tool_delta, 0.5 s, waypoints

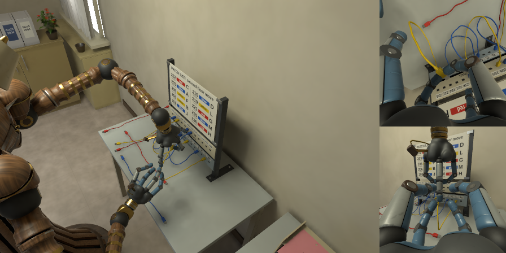R -155 1024 846, 52 -28 81, 70 69 -21, 49, tips 0 -35 179, 35 0 179, 0 34 179, -35 0 179. L -74 1008 994, 16 95 26, -84 0 54, 9, tips 0 14 161, 116 0 177, 0 -15 161, -117 0 177. Base. Camera 2049, 1 65 76, 100 -2 0

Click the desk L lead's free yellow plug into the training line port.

R491496500504502499500t500500500i500500500m500500500r500500500 L500500500500500500491t500493495i500500500m500511491r500500500 B500500500
